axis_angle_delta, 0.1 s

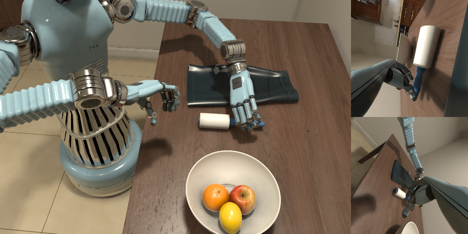R 548 30 199, 45 7 -89, -27 96 -6, 46, tips 16 58 128, 25 120 127, 6 120 127, -11 121 122, -28 124 106. L 660 323 48, 53 34 -78, -59 81 -5, 45, tips 16 -58 127, 25 -120 127, 6 -120 127, -12 -121 122, -28 -123 106. Camera 980 -270 824, -49 40 -77, 64 77 0

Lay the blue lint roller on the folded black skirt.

right position: 0.0 0.0 0.0; gripper: 4.6; thumb: 0.0 0.0 0.0; index: 0.0 0.0 0.0; middle: 0.0 0.0 0.0; ring: 0.0 0.0 0.0; little: 0.0 0.0 0.0
left position: 0.0 0.0 -1.7; gripper: 4.6; thumb: 0.0 0.1 0.0; index: 0.0 0.0 0.0; middle: 0.0 0.0 0.0; ring: 0.0 0.0 0.0; little: 0.0 0.0 0.0
